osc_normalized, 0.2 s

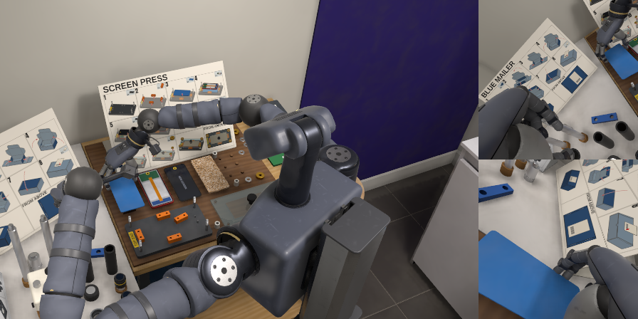R 634 36 60, -3 3 -100, 37 93 1, 69, tips 16 5 124, 24 89 125, 7 89 125, -10 43 56, -22 42 51. L 400 310 321, 0 0 -100, -97 25 0, 14, tips 15 -27 124, 15 -67 125, 6 -43 74, -10 -40 66, -21 -39 60. Base. Camera -383 739 1311, 46 -57 -68, -73 -68 7

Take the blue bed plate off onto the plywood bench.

[0.001, 0.004, -0.024, -0.002, -0.006, 0.008, -0.13, 0.000, 0.000, 0.000, 0.000, 0.000, 0.000, 0.000, 0.000, 0.000, 0.000, 0.000, 0.000, 0.000, 0.000, 0.000, 0.000, 0.000, 0.000, 0.000, 0.000, 0.000, 0.72, 0.000, 0.000, 0.000, 0.000, 0.000, 0.000, 0.000, 0.000, 0.000, 0.000, 0.000, 0.000, 0.000, 0.000, 0.000, 0.000, 0.000, 0.000]
